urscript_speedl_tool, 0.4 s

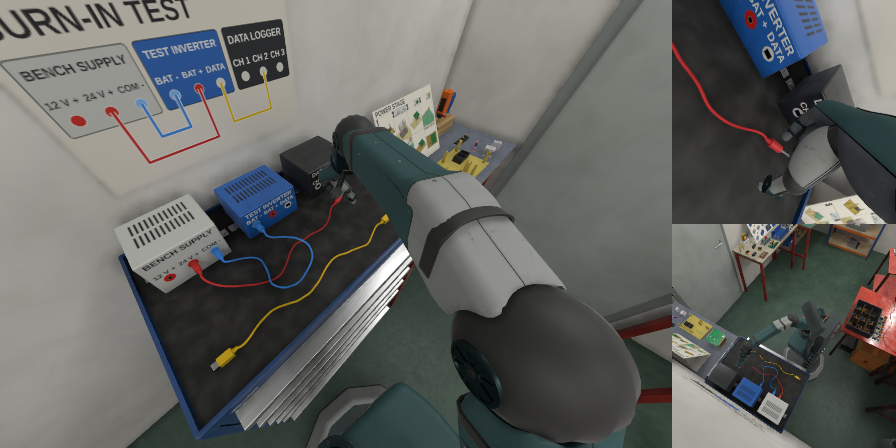R 16 426 462, 36 93 11, -73 20 66, 41, tips 15 8 125, 15 85 126, 6 44 74. Base. Head 55 50. Camera 1441, 0 77 64, 100 0 0

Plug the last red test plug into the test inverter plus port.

speedl(in_tool([0.011, 0.027, -0.008, -0.41, -0.53, -0.16]), a=5)
rq_move(203)
set_thumb([0.000, 0.029, 0.000])
set_index([0.000, -0.029, 0.000])
set_middle([0.000, 0.000, 0.000])
set_base([0.000, 0.000, 0.000])
set_head([0.00, 0.00])
